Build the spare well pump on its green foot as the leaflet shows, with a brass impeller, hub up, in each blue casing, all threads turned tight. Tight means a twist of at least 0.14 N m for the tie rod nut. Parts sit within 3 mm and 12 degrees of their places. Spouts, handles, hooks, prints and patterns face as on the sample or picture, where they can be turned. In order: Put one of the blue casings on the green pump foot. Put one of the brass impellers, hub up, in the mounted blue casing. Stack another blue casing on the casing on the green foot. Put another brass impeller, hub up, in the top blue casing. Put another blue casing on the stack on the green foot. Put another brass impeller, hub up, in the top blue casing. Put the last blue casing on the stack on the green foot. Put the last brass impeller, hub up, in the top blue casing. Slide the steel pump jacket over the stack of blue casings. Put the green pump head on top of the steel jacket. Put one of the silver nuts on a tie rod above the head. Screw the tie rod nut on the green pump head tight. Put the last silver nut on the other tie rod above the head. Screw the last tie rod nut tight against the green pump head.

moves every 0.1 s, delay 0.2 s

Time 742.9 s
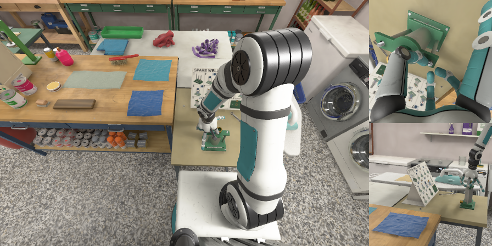C557 R530691358518598510427507568022t500479635i612464629m510515632r490514632l388464629e530539305

R502501502501556500500
R502501502501556501500t500506496
R503501503501556501500t500506496
R503501503500553500500t500506497
R501500498500534500500t500507497
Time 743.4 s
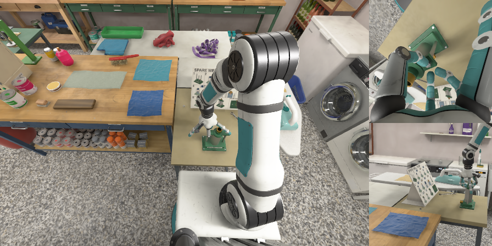C557 R531691358518598490518507598021t500480633i612464629m510515632r490514632l388464629e530543310

R499499493500510500500
R500498492501481500500t500506497
R501498493500458500500t500503498
R501498495500448500500t500501499
R501499497500446500500t500497502
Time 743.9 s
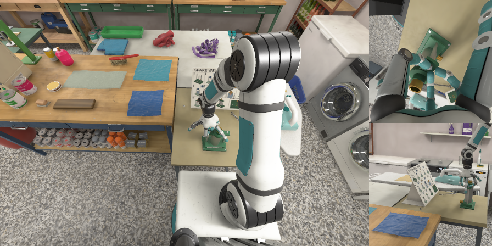C557 R531691355517598487535506593016t500486630i612464629m510515632r490514632l388464629e531543311

R501500498500446500500t500496502
R502499499500446500500t500496502
R502499500500446500500
R501499501500450500500
R497499504500468500500
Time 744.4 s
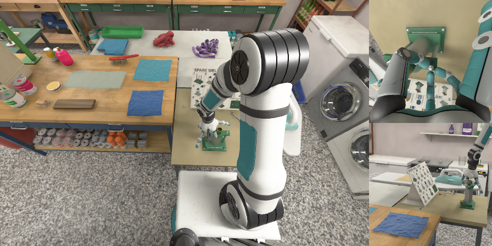C557 R531691355520598507440507580019t500483632i612464629m510515632r490514632l388464629e530540305

R493499506500492500500
R496499505500521500500
R500500503500543500500
R502501502500554500500t500504497
R502501501501556500500t500505497
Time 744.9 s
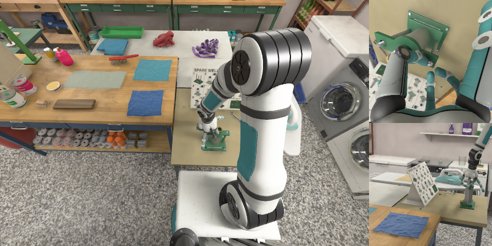C557 R530691358518598510427507568022t500479635i612464629m510515632r490514632l388464629e530539305

R502501502501556500500t500506497
R502500502501556501500t500506497
R503501503501556501500t500506497
R503501503500553500500t500506497
R501500498500534500500t500507497
